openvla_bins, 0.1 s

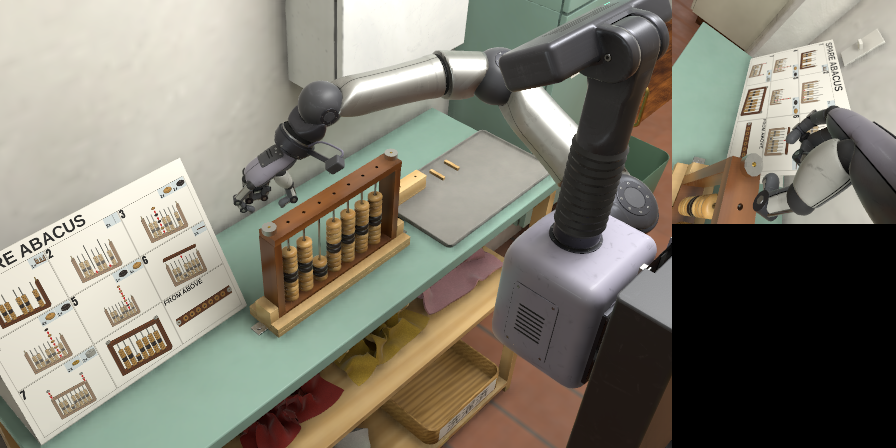R -111 -22 1274, 0 75 67, -96 19 -21, 24, tips 13 14 90, 13 65 91, 5 36 62, -8 34 55. Base. Camera 1086, 0 -75 -66

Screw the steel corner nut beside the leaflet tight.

128 128 128 128 128 128 76 128 128 128 128 128 128 128 128 128 128 128 128 128 128 128
